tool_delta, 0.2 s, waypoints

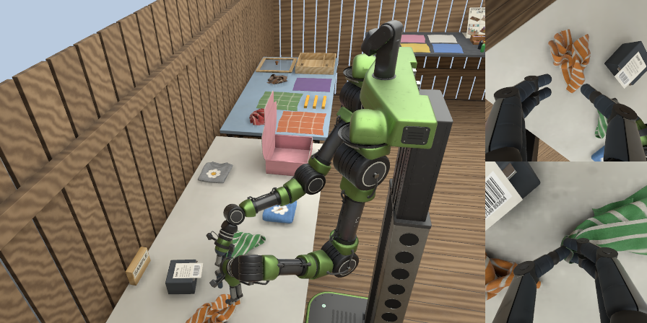R -166 1232 1062, -13 99 4, 49 3 87, 0, tips 0 -3 141, 12 5 143, -12 6 144. L -134 1097 818, -25 97 7, -58 -20 79, 44, tips 0 31 145, 12 -30 146, -12 -30 146. Base. Camera 1299, -4 56 82, 100 7 0

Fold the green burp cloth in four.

R494497532500498500500t500512493i500490495m500488495 L497494508501499499499t500500500i500501500m500500500 B500500500
